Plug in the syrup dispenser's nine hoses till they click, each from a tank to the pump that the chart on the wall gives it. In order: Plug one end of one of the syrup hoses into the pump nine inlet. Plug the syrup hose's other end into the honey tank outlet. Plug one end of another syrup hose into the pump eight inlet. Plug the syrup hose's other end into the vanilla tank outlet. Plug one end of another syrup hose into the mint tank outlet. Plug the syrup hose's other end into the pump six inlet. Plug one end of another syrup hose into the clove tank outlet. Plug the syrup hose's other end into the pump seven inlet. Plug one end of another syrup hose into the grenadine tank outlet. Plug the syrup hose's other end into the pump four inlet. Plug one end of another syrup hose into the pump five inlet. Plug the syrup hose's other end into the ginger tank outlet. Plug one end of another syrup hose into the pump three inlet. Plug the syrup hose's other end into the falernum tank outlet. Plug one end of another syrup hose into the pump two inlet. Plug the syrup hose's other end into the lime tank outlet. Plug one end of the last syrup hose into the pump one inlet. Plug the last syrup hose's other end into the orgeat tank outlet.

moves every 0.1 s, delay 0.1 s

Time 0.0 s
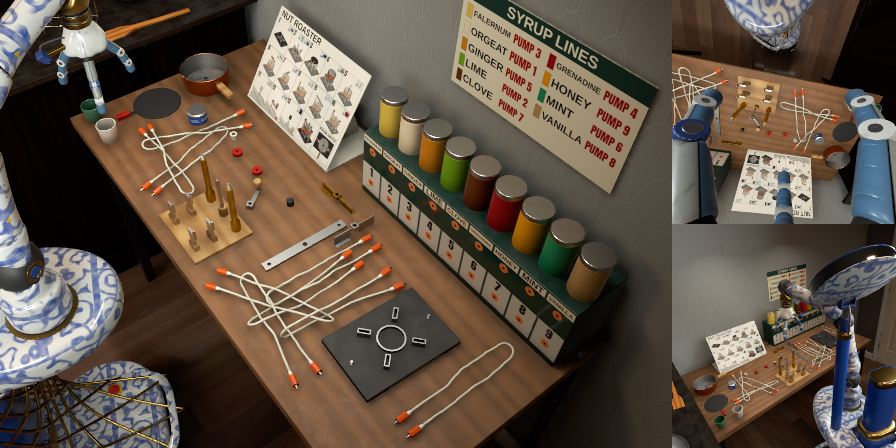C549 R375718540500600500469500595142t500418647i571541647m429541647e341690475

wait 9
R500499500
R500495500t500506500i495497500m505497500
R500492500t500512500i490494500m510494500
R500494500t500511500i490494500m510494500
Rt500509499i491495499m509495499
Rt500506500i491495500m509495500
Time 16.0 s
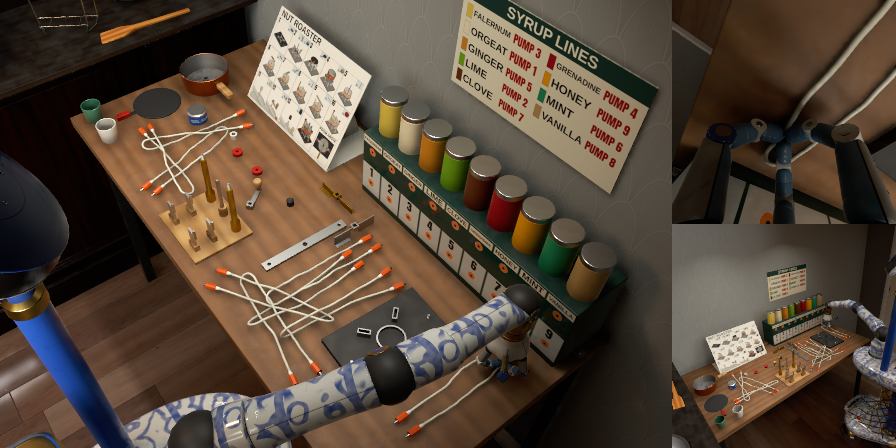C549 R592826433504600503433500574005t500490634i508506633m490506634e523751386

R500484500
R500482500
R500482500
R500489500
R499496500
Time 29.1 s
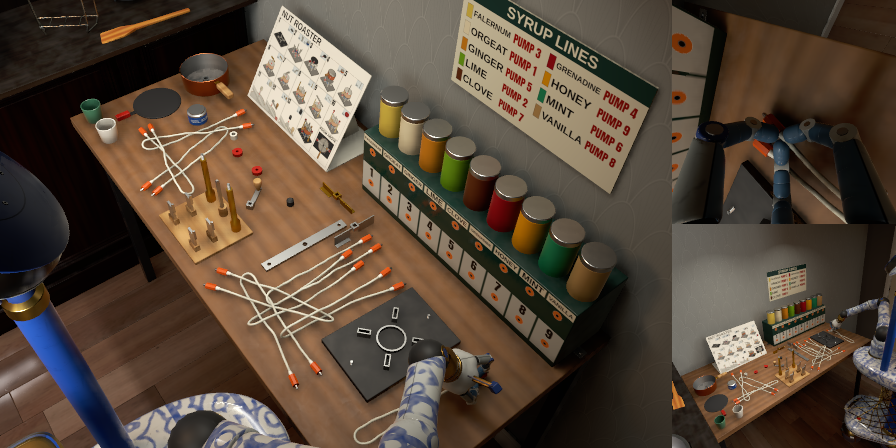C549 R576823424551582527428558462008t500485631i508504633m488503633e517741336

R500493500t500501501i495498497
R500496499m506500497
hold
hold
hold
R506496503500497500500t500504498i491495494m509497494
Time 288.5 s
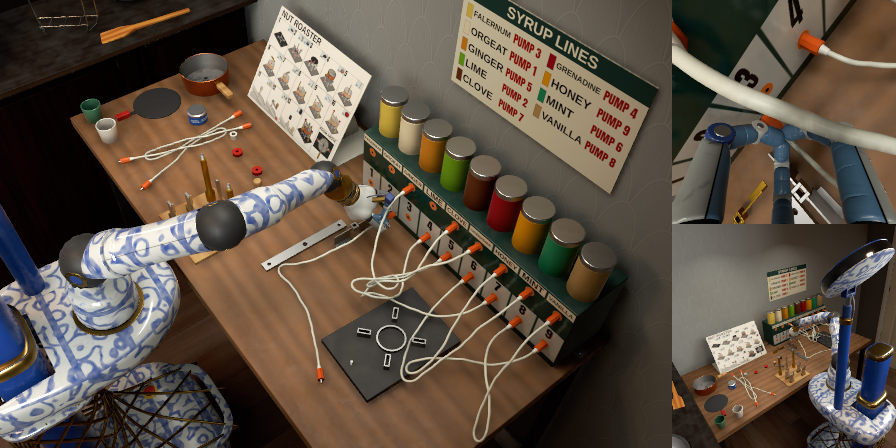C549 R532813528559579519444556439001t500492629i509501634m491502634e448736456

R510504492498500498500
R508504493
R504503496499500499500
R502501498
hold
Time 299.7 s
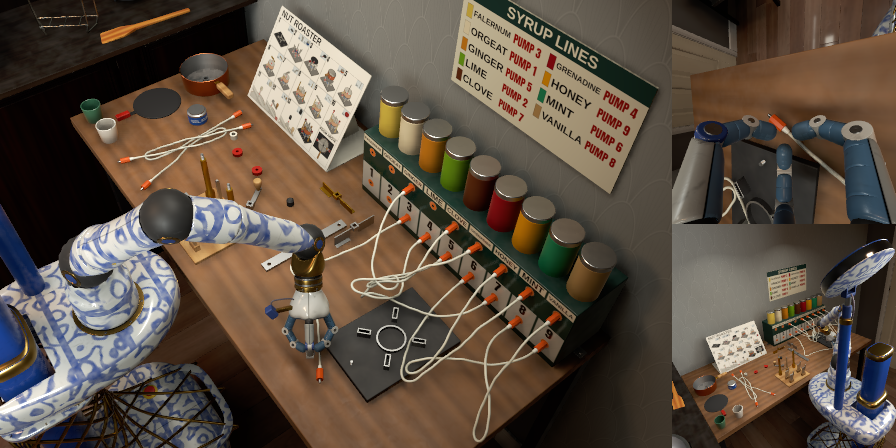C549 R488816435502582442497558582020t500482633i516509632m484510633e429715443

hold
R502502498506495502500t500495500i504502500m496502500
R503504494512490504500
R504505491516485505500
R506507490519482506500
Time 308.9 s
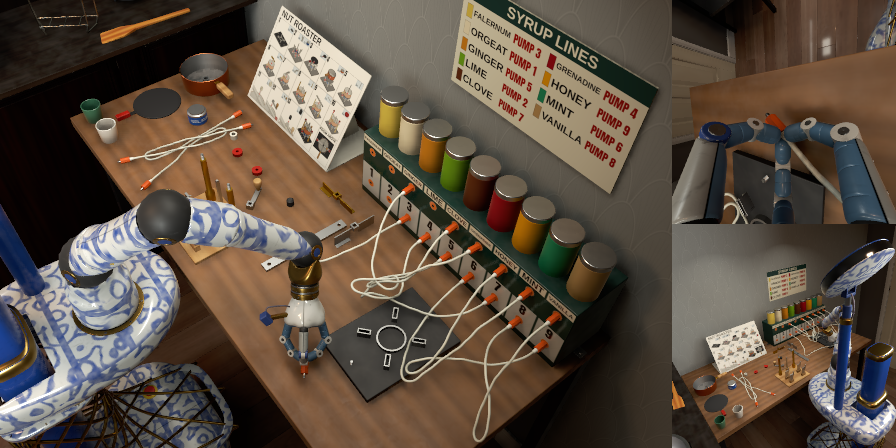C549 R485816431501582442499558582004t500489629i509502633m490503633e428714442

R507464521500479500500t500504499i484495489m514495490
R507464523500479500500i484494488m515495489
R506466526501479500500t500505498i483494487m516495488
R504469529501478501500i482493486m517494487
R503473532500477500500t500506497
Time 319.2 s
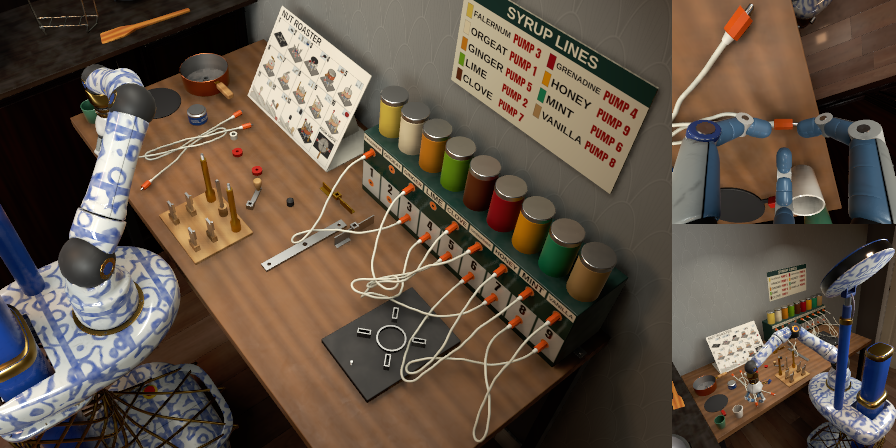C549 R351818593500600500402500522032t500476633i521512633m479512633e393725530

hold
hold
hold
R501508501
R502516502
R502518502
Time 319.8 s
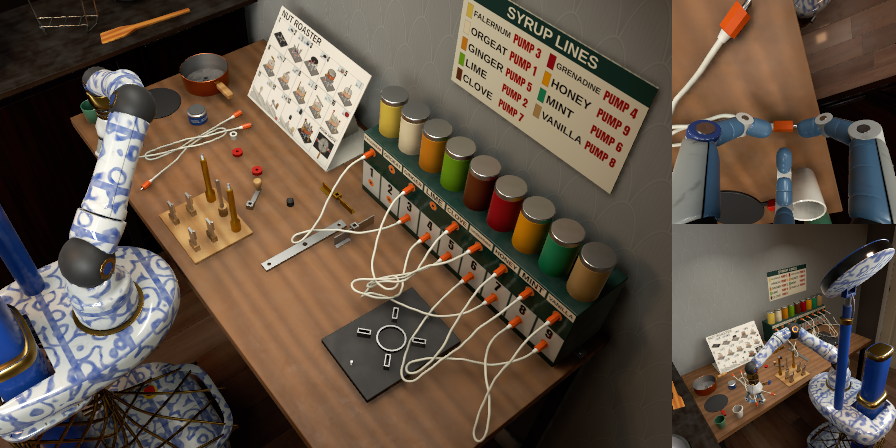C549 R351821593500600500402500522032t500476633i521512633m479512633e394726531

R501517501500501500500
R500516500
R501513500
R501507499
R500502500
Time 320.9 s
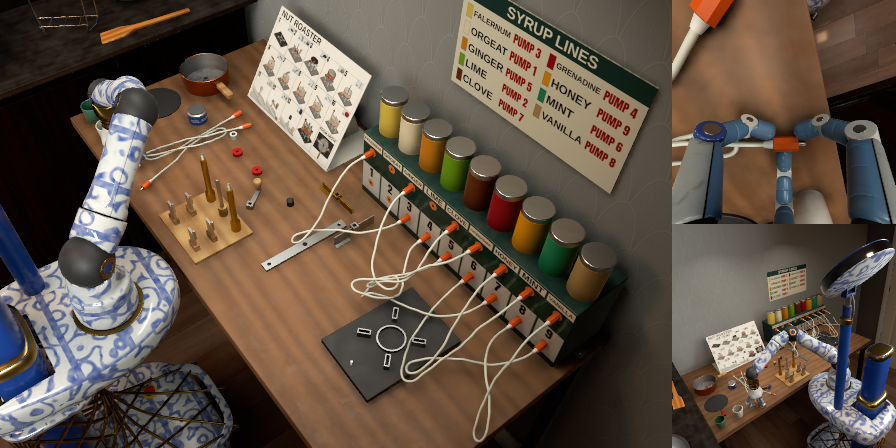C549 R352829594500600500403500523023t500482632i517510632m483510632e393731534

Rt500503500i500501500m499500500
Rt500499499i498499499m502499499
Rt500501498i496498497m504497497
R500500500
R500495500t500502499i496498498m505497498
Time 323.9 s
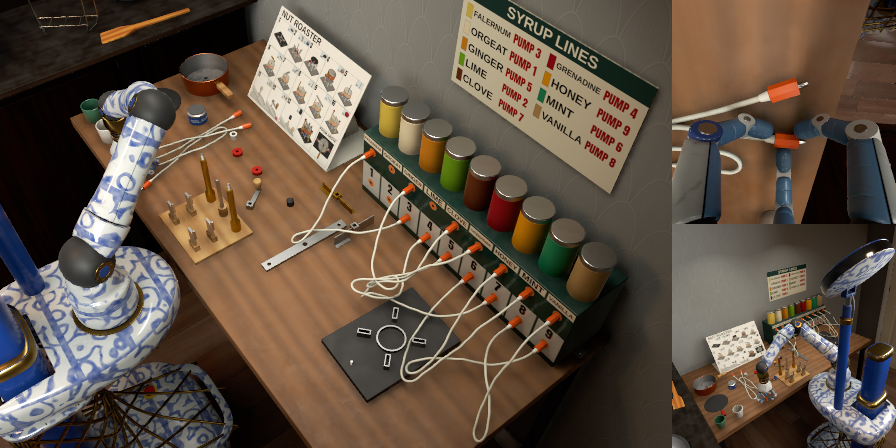C549 R362828580500600500402500480029t500478632i519510632m480511633e405724525

hold
hold
R500498500i500501500
R500492500
R500486501t500504500i497499500m503499500
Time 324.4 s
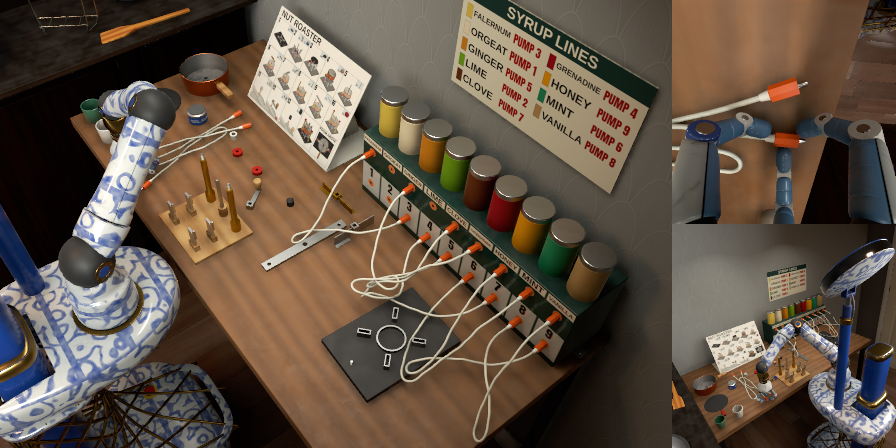C549 R362827580500600500402500480031t500476632i521512633m480512633e405724525

R502483504500501500500t500505500i496498500m504498500
R504484509500502500500t500505500i496497500m504498500
R507490519500504500500t500500499i498499499m502499499
R510495526500506500500t500502498i496498497m504497497
R511497530500507500500t500499500i499500500m501499500
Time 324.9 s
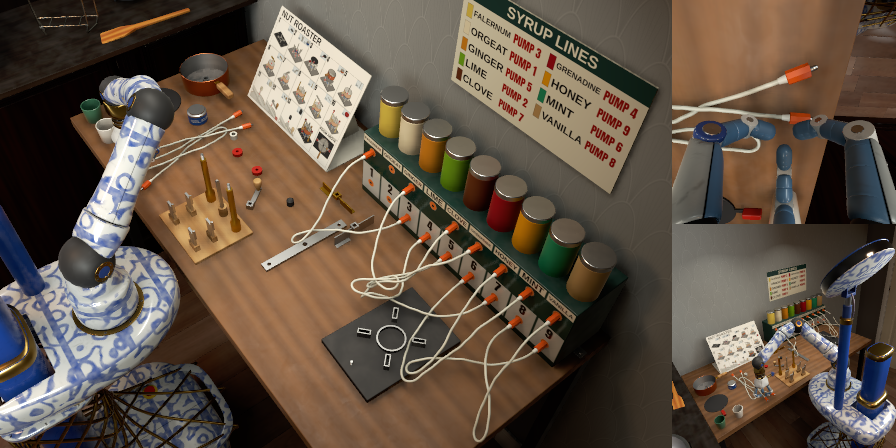C549 R364820586500600500401500485022t500481632i517509632m484510632e405723524

R512497531500507500500t500501500i497498499m503498499
R512497532501507500500t500502500i497498499m503498499
R511497531501507499500t500500501i500500501m500500501
R509497526501505499500t500500502i502501502m498501502
R507498520501504500500t500500501
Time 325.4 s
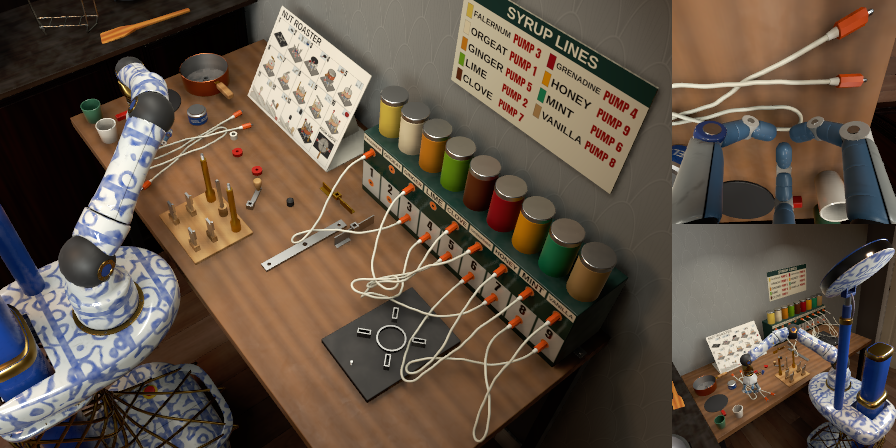C549 R370818604500600499400500498017t500482632i514508631m487508632e402732531

R504499511
R502499503m499501500
hold
hold
R500508500500498500500
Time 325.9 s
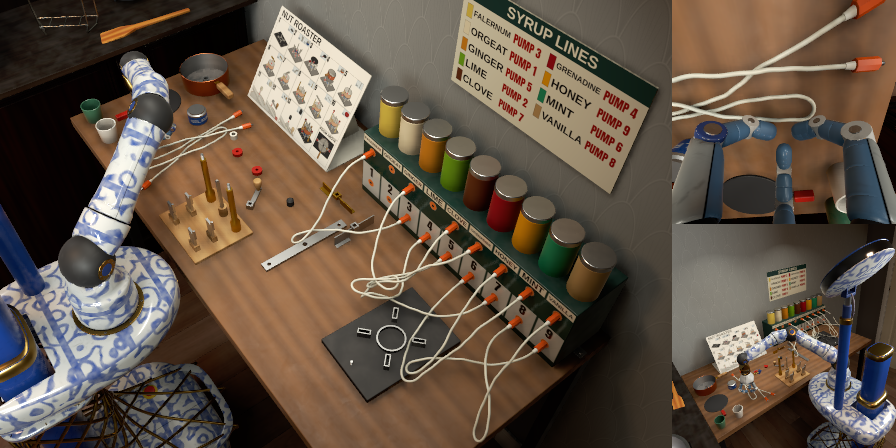C549 R372818607500600500400500501020t500482633i515509633m485509633e401735534

R499516500500496500500
R499519500500495500500
R500518499500496500500
R500515499
R500513499
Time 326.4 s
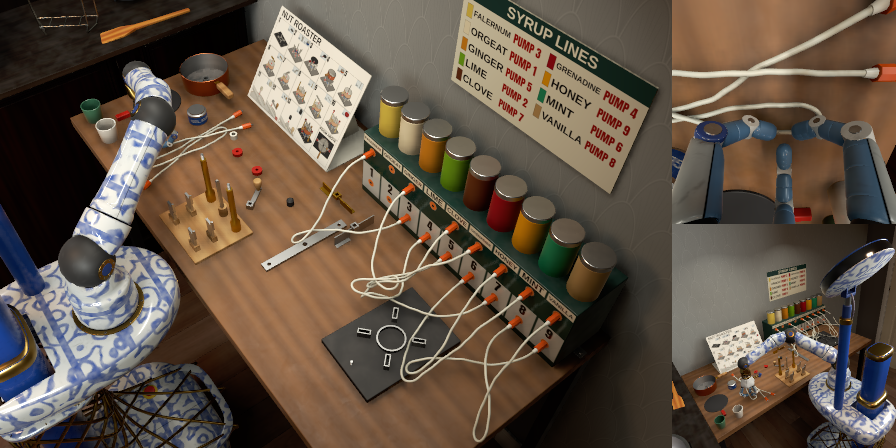C549 R372826607500600500400500494020t500482633i515509633m484509633e401739536

R500508499
hold
hold
Rt500503500i498499500m502499500
Rt500505500i496498500m504498500
hold
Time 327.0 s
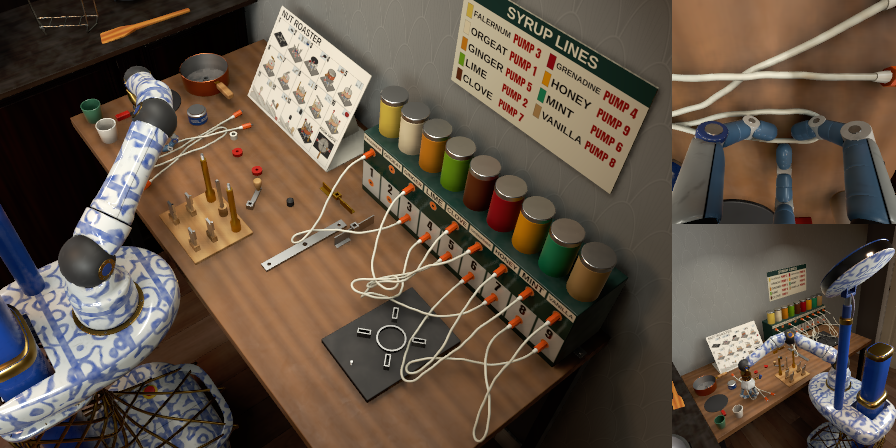C549 R372829607500600500400500494017t500484632i515508633m485509632e401740536

Rt500504500i496498500m504497500
Rt500504500i496498500m504497500
Rt500504500i496497500m504497500
Rt500504500i496497500m504497500
Rt500505500i495497500m505497500
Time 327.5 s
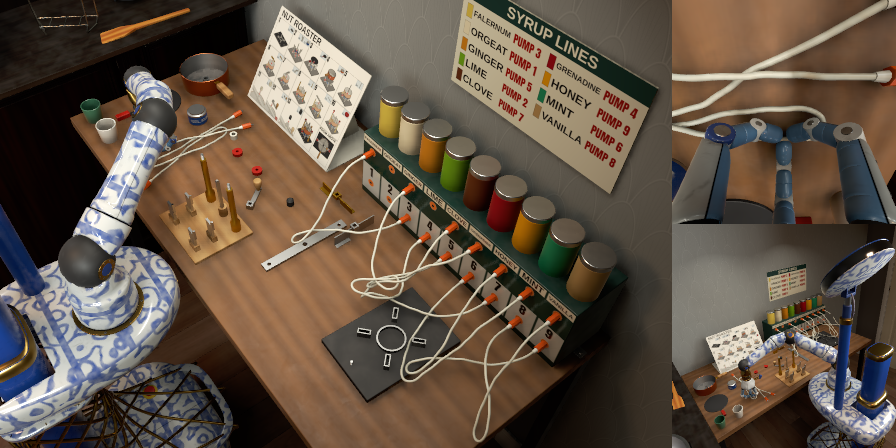C549 R372829607500600500400500494006t500490633i510506633m490506633e401740536

Rt500506499i495497499m506497499
Rt500502498i498499498m502499498
Rt500505497i494497496m506496496
Rt500506495i492496494m508495494
R500501500t500506496
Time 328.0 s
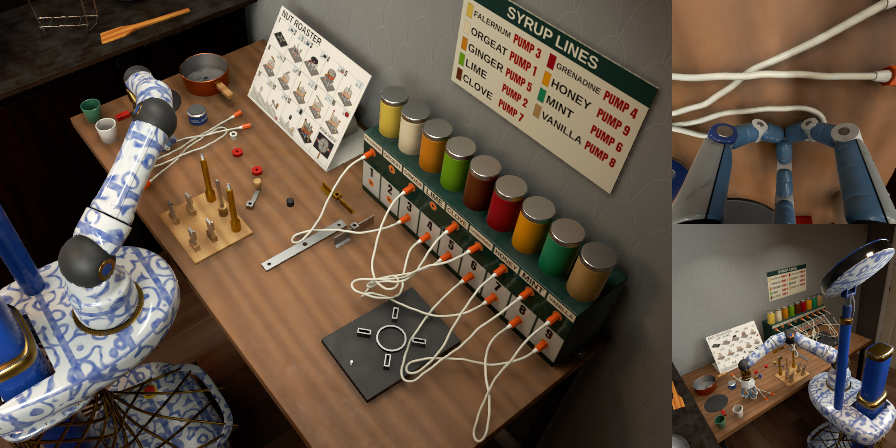C549 R372829607500600500400500494004t500491634i509505634m490506634e401740536

R500498500
R500494500i494497496
R500491500
R500491500
R500490500
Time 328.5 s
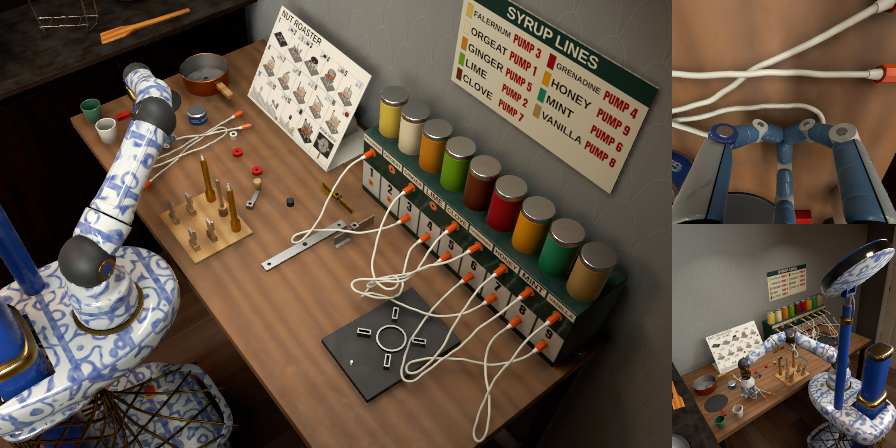C549 R372826607500600500400500494003t500491634i507503633m491506634e401739536

R500489500
R500486499
R500485500
R500491500
R500497500
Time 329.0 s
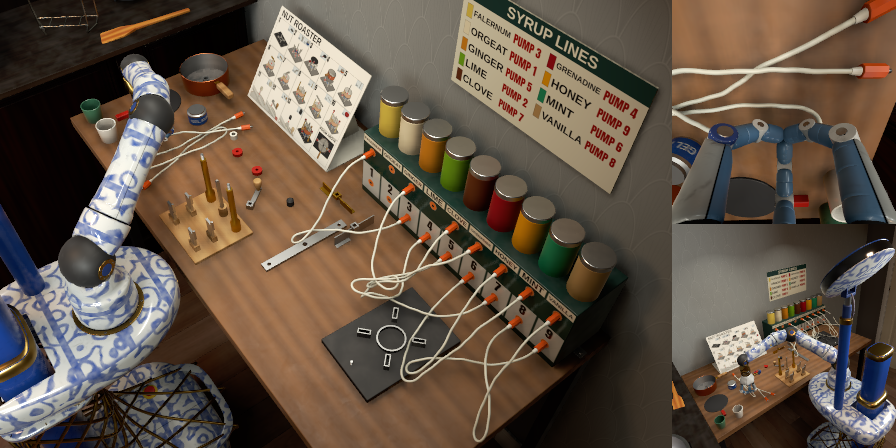C549 R372819607500600500400500494003t500491634i507503633m491506634e401736534

hold
hold
R505490503501500499500
R510480507502501499500
R514474509503502500500
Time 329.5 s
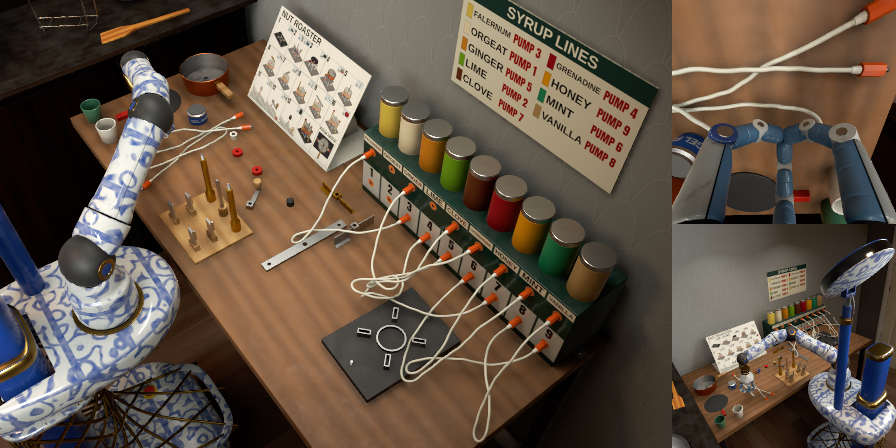C549 R373816608500600501400501494003t500491634i507503633m491506634e401735534

R516472510503502500500
R516470510503502499500
R516470511503502499500
R517471511504502499500
R518472511505502499500
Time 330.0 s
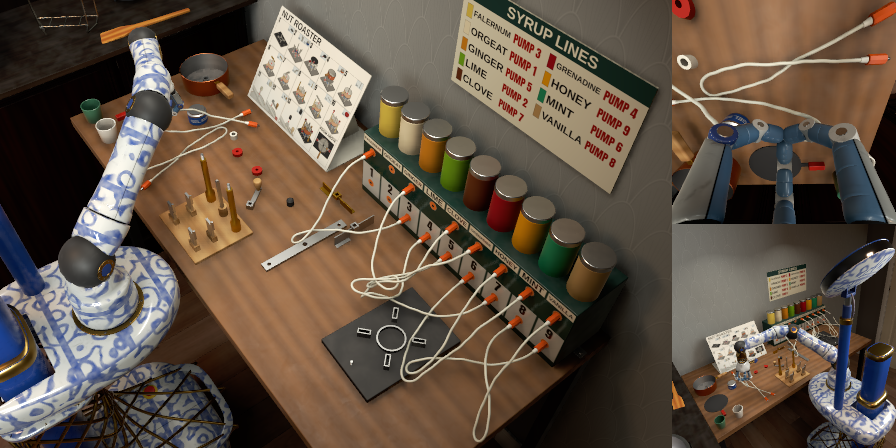C549 R382800614501600507400501498002t500491634i507503633m491506634e401731532

R519472511507502498500
R520473511508503498500
R520473512507503499500
R519473511507502499500
R518472510507501498500
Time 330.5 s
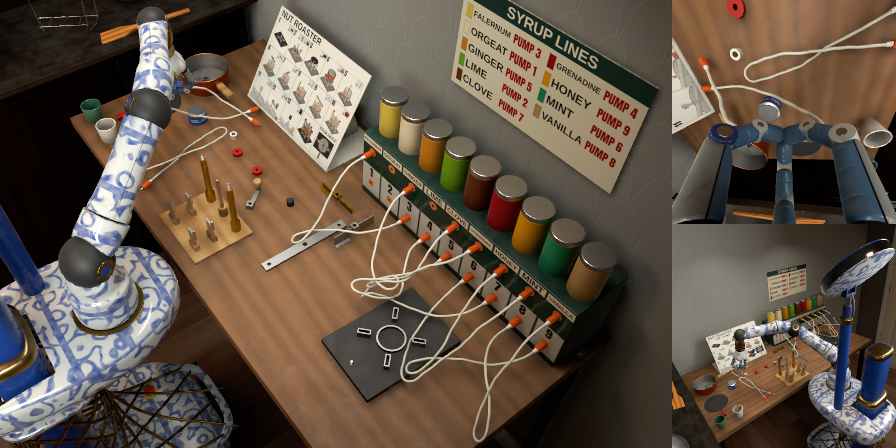C549 R393785621504598519400503503002t500491634i507503633m490506634e402728529

R517470508507501498500
R515469507508501498500
R514468506508500498500
R512471505507500498500
R509477504506500499500
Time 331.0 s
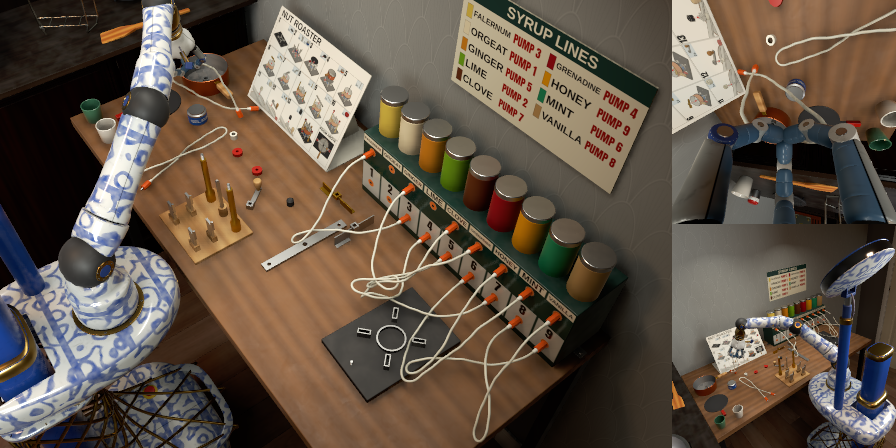C549 R402768626507594532400506505002t500491634i507503633m490506634e402724526

R506486502
hold
R500500501
R500500500501500499500
hold
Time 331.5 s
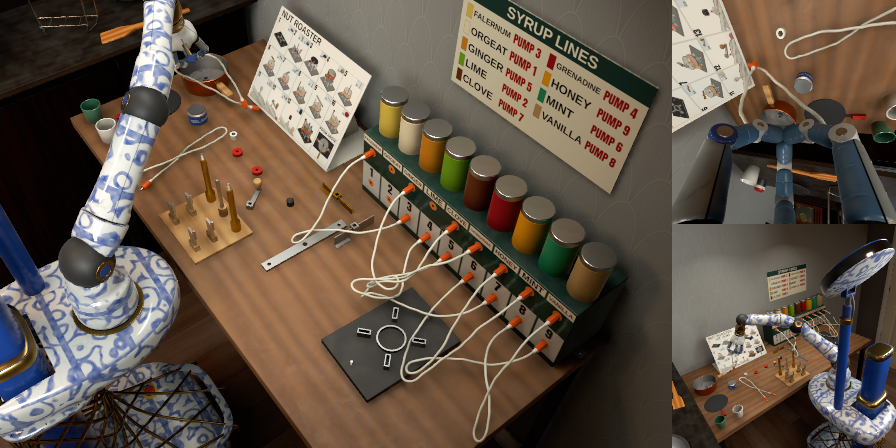C549 R404763627508593536400506505002t500491634i507503633m490506634e402722525

hold
R500488500502500500500
R500475498504500499500
R501464495506499499500
R501457494508498498500
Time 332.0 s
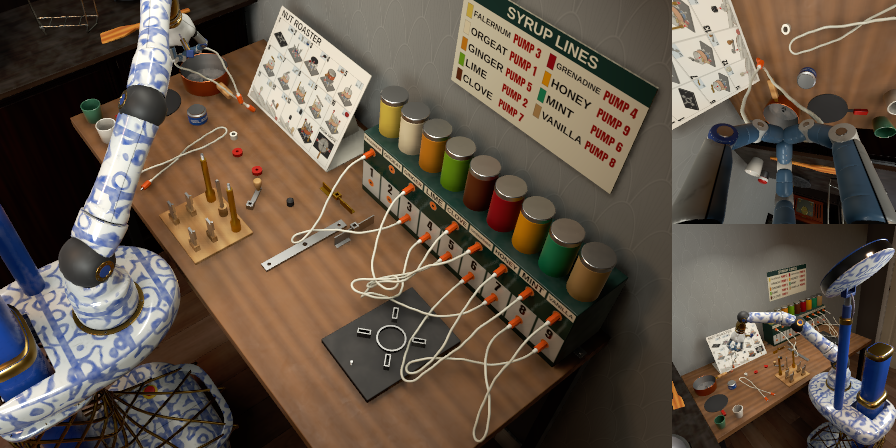C549 R404756626509591541400507506002t500491634i507503633m490506634e402720522

R502453492510498498500
R502453488510498498500
R504454483507499499500
R507458479503500499500
R512466473501502499500
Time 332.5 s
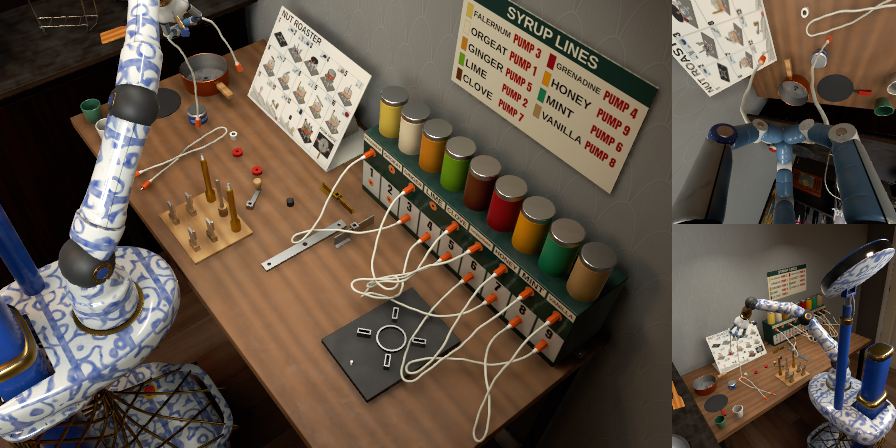C549 R405731620510583554401510504002t500491634i507503633m490506634e402710511

R518474466499504500500
R523481462498506500500
R525488461498506499500
R526492461498506499500e504487466
R527494460497506499500
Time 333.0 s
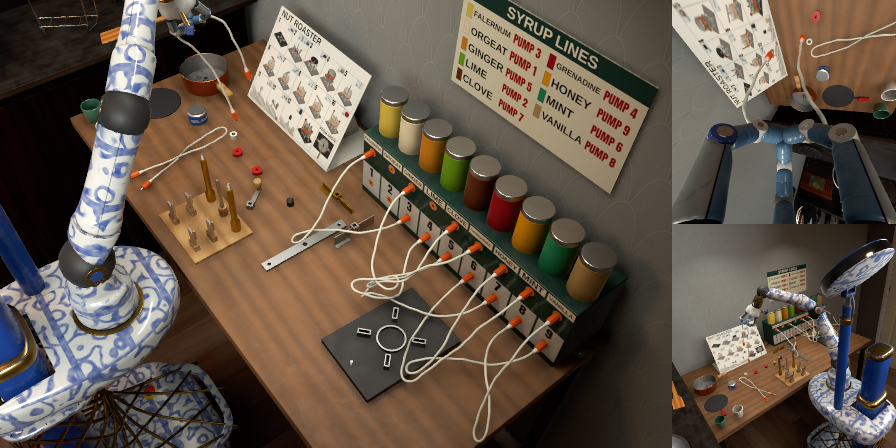C549 R417719600516584552401511513002t500491634i507503632m490506634e402701496

R528496461497507499500e501491470
R527497460497507499500e503493470
R527497460497508500500e505496471
R527498460498509500500e506498472
R527498460498511500500e504498472
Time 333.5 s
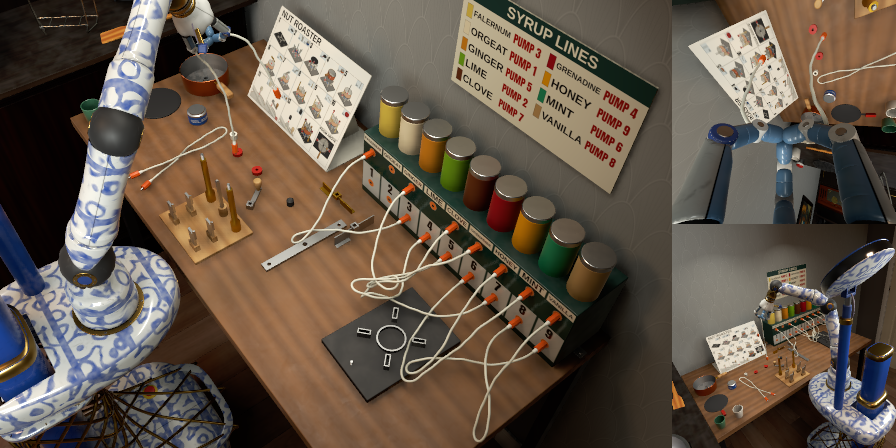C549 R432717579525585546404514526002t500491634i507503632m490506634e404696478

R527498459498512501500e504499474
R526499460499512501500e504501475
R526500459499513501500e500501476
R525499459499513501500e496499477
R524500459499513501500
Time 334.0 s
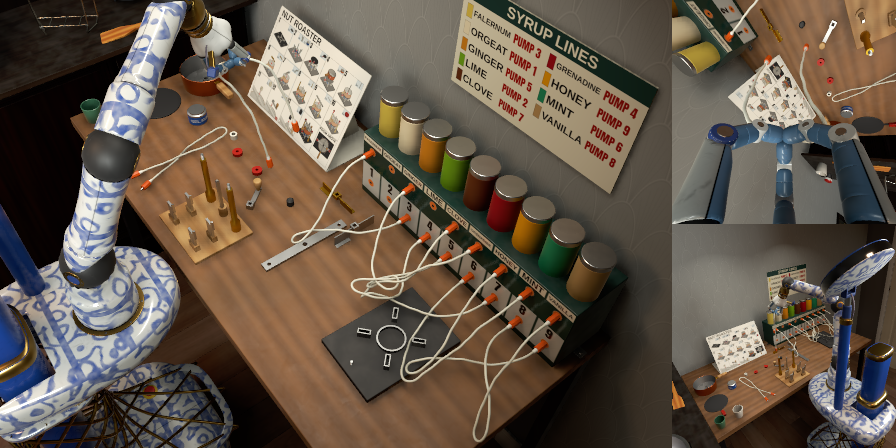C549 R447717556533586538413513547002t500491634i507503632m490506634e405696462

R523501457498513501500
R521501456498514502500
R519501456499515502500
R517502456499516501500
R515502455499517501500
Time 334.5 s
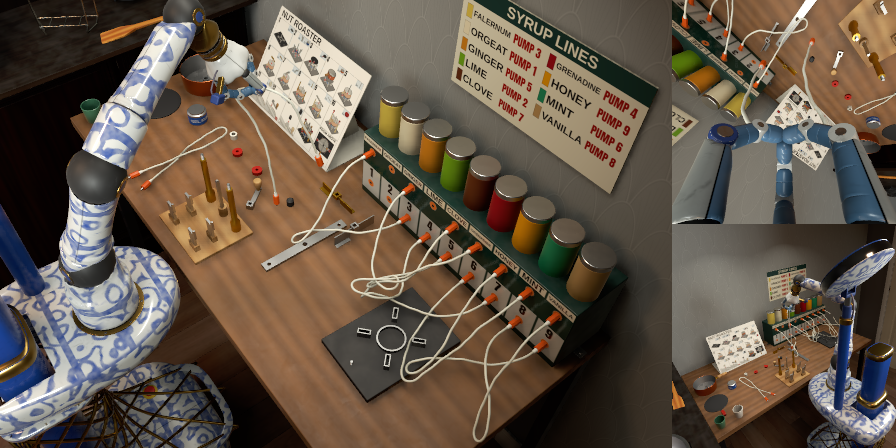C549 R459718532540588527428512568002t500491634i506503632m491506634e402696449

R513502454500518502500
R512503453500518502500
R511504454499517502500
R510505454499518502500
R509505454499518502500
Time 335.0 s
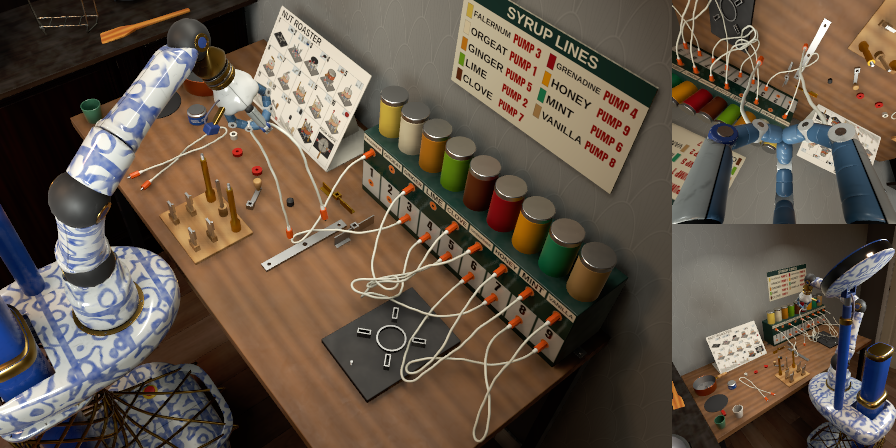C549 R466720506544589513453510588002t500491634i506502632m491506634e397697437

R508506453499517502500
R508507453499516502500
R506509453500515502500
R505510454500513502500
R504510454499513502500e487503486
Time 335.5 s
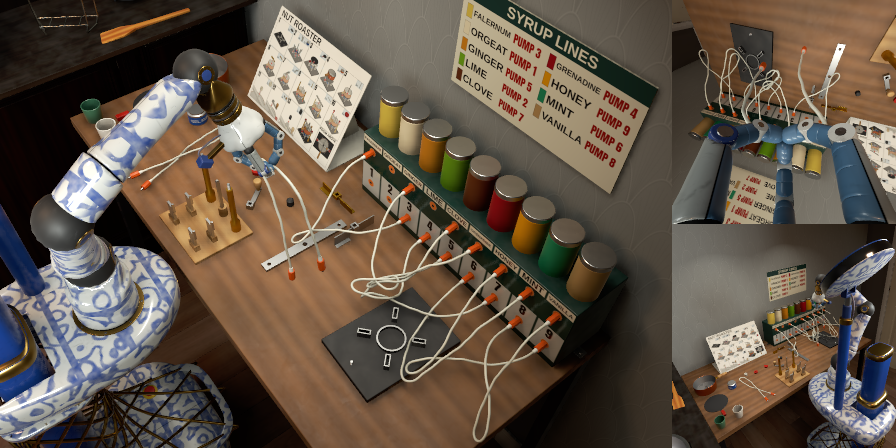C549 R470724480543590501481508598002t500491634i506502632m491506634e392700427

R503511454500513502500e483501490
R502512454500513502500e484503490
R503512454500513502500
R503512455500513502500
R502512456500513502500
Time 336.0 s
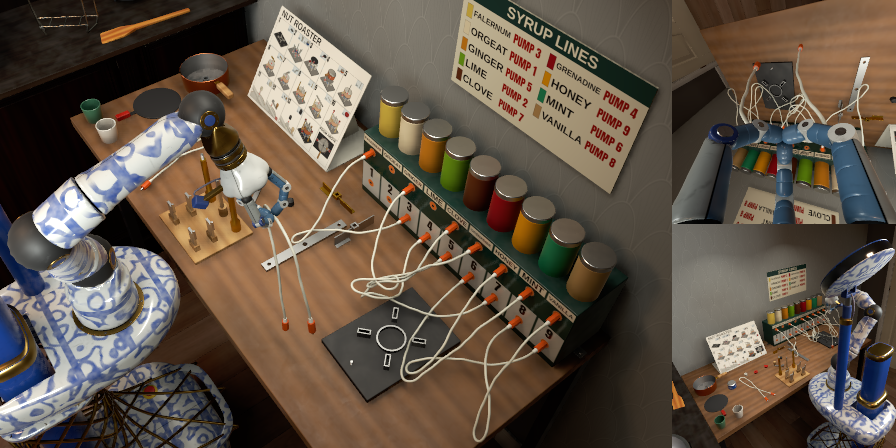C549 R472731454538592491506507600002t500491634i506502632m491506634e385703420

R502509464499510502500
R502506474499507501500
R501504486
R499501496500502500500
Ri495499497
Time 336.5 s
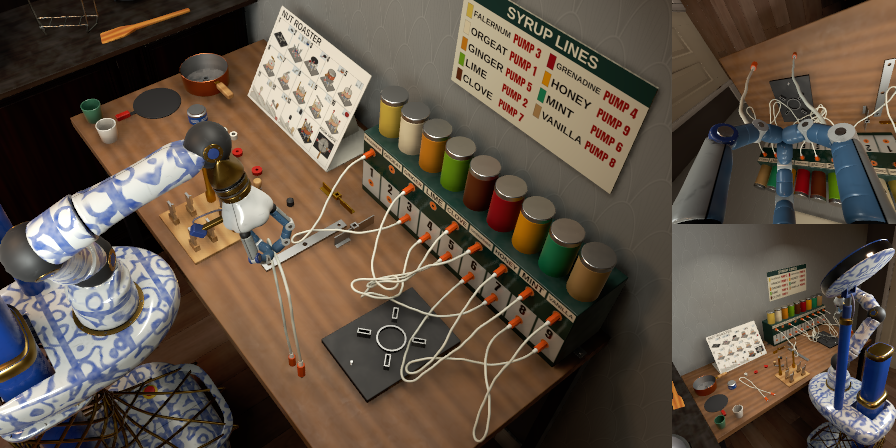C549 R473735439535593486519507598002t500492634i506502632m491506634e382705416

R500499501499500500500
hold
hold
hold
R500500500
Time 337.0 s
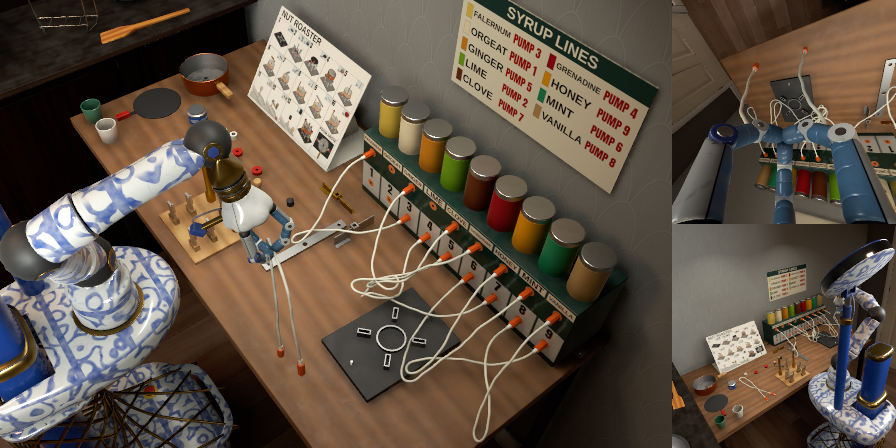C549 R473734439535593485520508598002t500492634i506502632m491506634e382704416

hold
hold
R504505496501500501500
R508513490501500503500
R507525493501500505500
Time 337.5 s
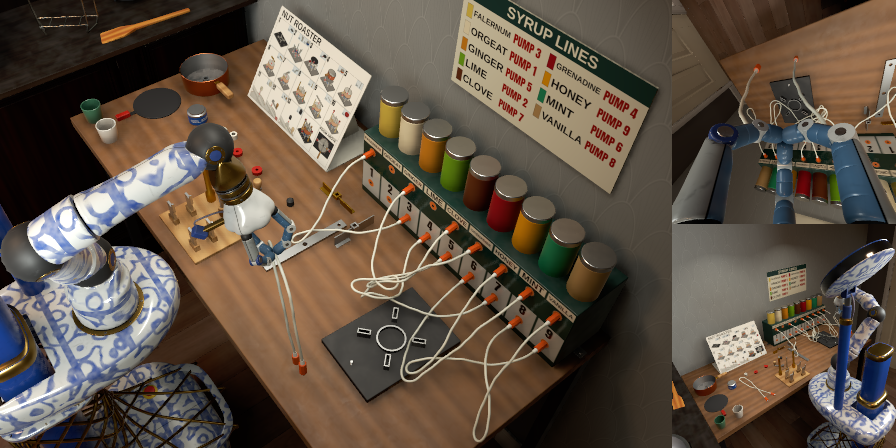C549 R474737437532594486520508598002t500492634i506502632m491506634e383705415

R501536502502500506500
R494540511502500506500
R490538516501500505500
R488536520501500505500
R487536522501500506500
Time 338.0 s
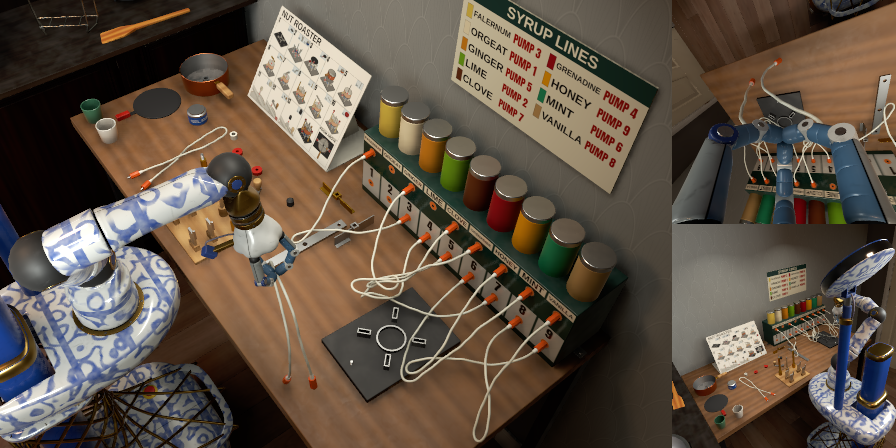C549 R472756442523597488519507598002t500492634i507502632m491506634e385707413

R488535523501500506500
R489534525502500505500
R489533526502501505500e512502501
R489533527502501505500
R490532528502501504500
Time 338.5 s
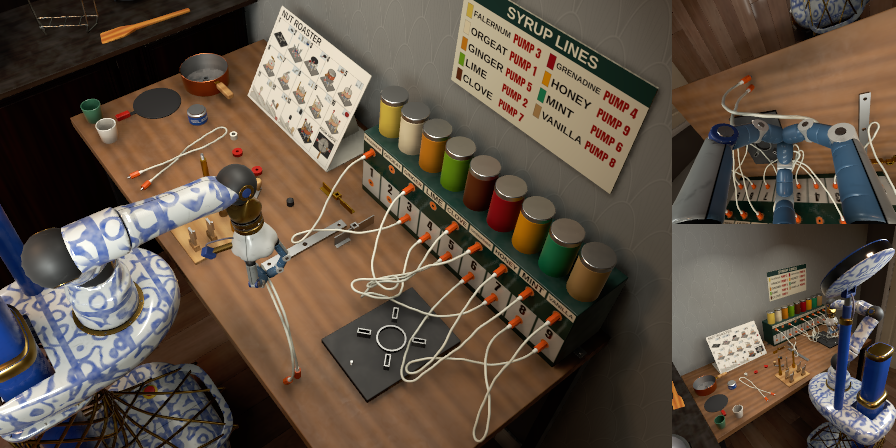C549 R465776456513599490519507598002t500492634i507502632m491506634e390707414

R491530529502501504500
R492531529502500504500
R492532529502500504500
R492532529503500503500e524504509
R493532528503500502500e525507508
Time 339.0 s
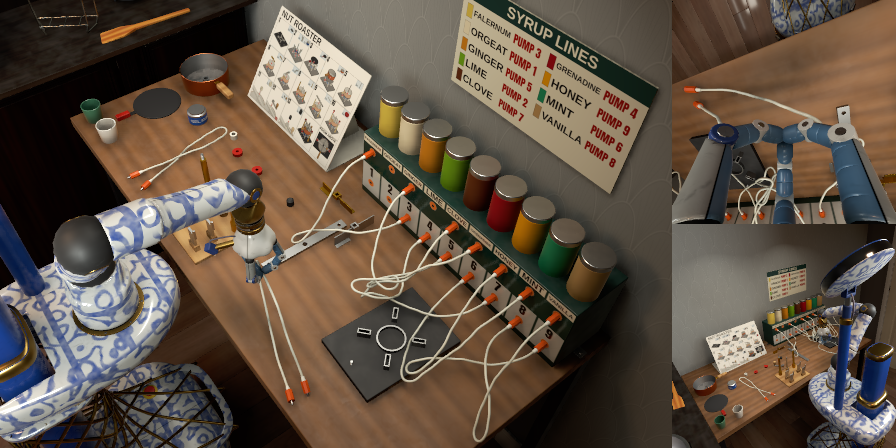C549 R460794472505600493520506598002t500492634i507502633m491506634e401707421

R494534527503500501500e526508509
R495535525503500501500e524506514
R496533521502500501500e520501520
R497529516502500501500e515499520
R497526511502500501500e512499517
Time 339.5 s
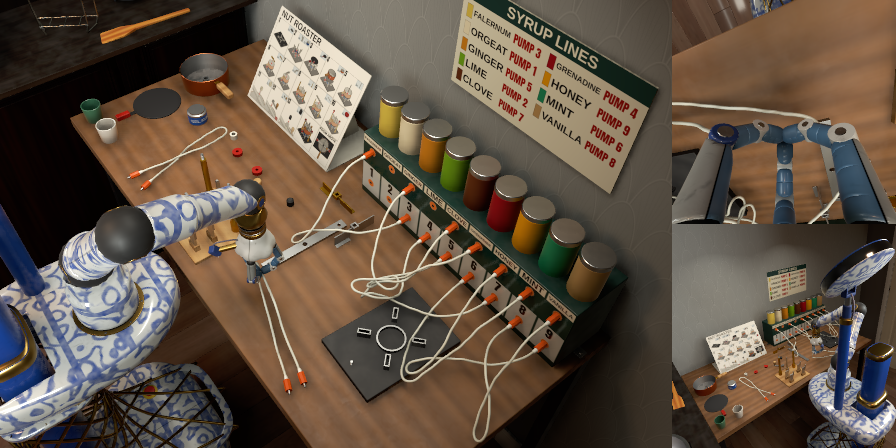C549 R457813485502600496520503598001t500492633i507502633m491506634e414710428

R498525507502500501500e511500515
R499524506502500500500e511501514
R499522505502500500500e510501513
R499514503t500503497i497500497m505496496e506499512
R500505501t500497499i502503499m500499498e500497508
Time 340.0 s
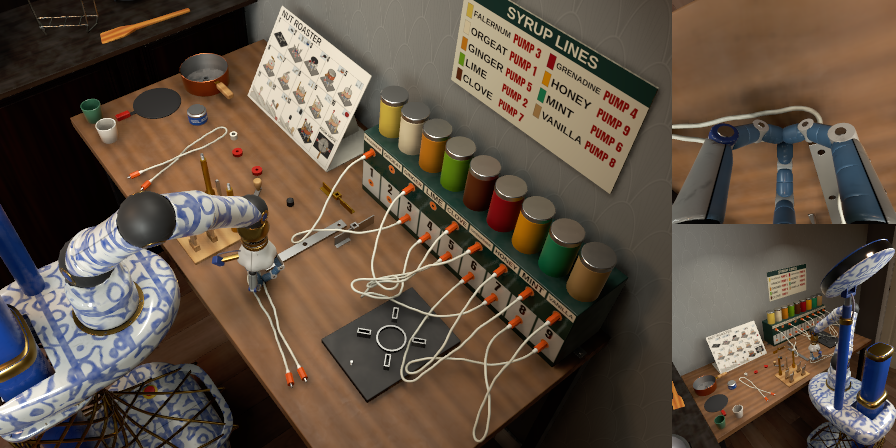C549 R456826489500600500520500598001t500492633i507502633m491506634e422710437

Rt500491499i507506500m495502499e498497504
R500499499t500490500i509507501m493503499
Ri508506501
Ri504503500
Ri501501500m499500500
